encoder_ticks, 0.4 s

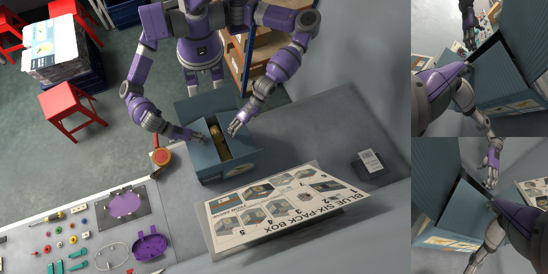R joints 58 40 -30 95 80 -80 -51, 512 -162 1073, 24 4 -97, 18 98 8, 96, tips 15 -36 106, 21 132 105, 4 131 108, -13 131 104. L joints 120 51 -120 110 87 -28 -8, 487 115 1074, 25 2 -97, -41 91 -8, 96, tips 15 36 106, 22 -132 106, 4 -131 108, -12 -131 104. Torso joints 522. Base. Camera 884 -70 2097, -35 0 -94, 19 98 -8
2705,2503,1710,3130,2956,1143,1472,96,15,-36,106,21,132,105,4,131,108,-13,131,104,3410,2631,681,3305,3037,1729,1955,96,15,36,106,22,-132,106,4,-131,108,-12,-131,104,522,0,0,2048

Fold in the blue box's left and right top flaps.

2811,2539,1740,3151,3046,1008,1530,96,15,-36,107,22,129,108,5,131,108,-13,131,104,3484,2594,757,3228,3261,1593,1828,96,15,37,107,22,-130,107,4,-131,108,-12,-131,104,522,0,0,2048
